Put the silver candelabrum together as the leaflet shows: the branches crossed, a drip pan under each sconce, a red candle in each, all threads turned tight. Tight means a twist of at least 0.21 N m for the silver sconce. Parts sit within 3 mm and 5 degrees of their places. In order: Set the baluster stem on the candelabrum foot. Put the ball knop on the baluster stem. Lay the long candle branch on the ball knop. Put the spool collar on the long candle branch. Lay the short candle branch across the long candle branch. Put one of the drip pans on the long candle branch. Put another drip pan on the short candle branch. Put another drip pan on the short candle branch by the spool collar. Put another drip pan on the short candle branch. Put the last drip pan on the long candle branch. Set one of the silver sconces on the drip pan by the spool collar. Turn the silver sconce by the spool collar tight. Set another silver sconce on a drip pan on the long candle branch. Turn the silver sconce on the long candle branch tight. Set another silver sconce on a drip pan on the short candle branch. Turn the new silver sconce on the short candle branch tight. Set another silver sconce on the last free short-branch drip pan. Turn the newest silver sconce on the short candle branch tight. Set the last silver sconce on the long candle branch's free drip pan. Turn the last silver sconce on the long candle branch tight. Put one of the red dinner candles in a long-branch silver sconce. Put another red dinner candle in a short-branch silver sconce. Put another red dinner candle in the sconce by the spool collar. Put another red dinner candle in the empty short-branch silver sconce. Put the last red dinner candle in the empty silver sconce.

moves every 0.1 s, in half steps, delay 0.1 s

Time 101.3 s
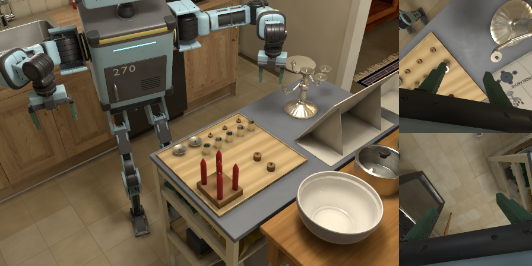C539 R372700512500600500593500538110e302661541 L559719597501600500598499478070e557674674

L403526451
L403528451e517500441
L403528451e516494431
L403526451e514498423
L403526453e509504411
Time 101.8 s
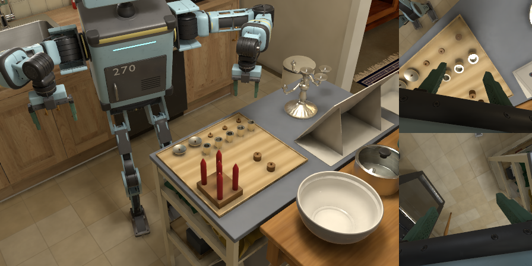C539 R372700512500600501593500538110e302661541 L533726584501600500598500478070e561673656

L403526453e505504408
L403528453
L403528451
L405530451
L407536453e474516393
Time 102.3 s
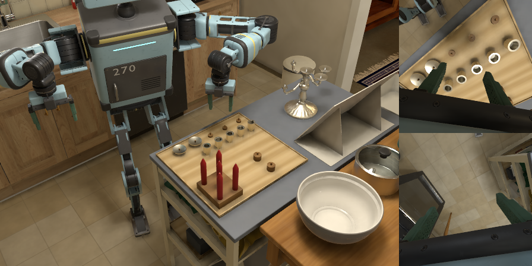C539 R372700512500600500593500538110e302661541 L509733573500600501598500478070e561675634

L409546457e468520400
L418554461e463528408
L432568466e464540426
L448574475e467544446
L469566486e478536471
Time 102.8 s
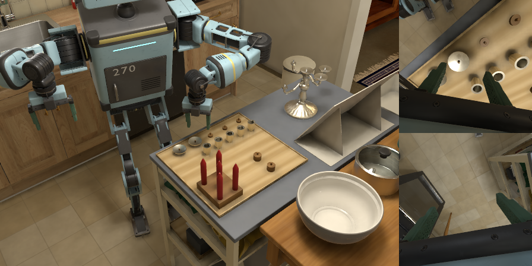C539 R372700512500600500593500538110e302661541 L486750562500600501598500478070e550685605

L488552495
L496530498
L500510500498500500500
hold
hold
